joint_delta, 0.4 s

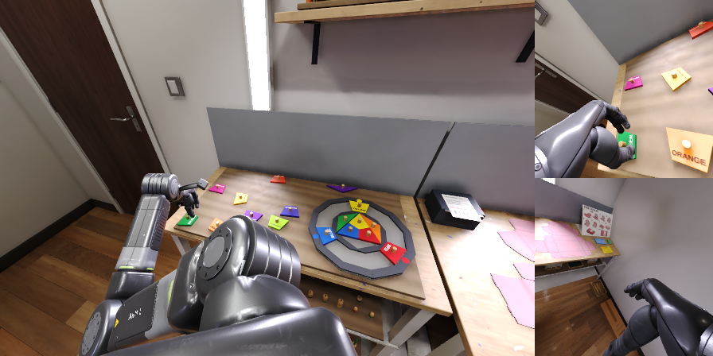R joints 19 128 27 91 125 -90 17, 313 -386 552, 0 0 -100, 100 0 0, 96, tips 15 -12 123, 21 106 124, 4 106 125, -13 107 122, -28 104 102. L joints -48 5 102 110 49 -78 11, -162 652 72, 1 0 -100, -4 -100 0, 27, tips 14 -25 124, 24 -68 125, 7 -67 125, -10 -40 66, -22 -39 59. Torso joints 276. Base. Head 79 36. Camera 30 86 582, 12 80 -59, 98 -19 -5

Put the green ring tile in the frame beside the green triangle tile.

R499500500500500501500500 L495496505442510537447499t500500499i500500500m500500500r500500500l500500500 B500500500
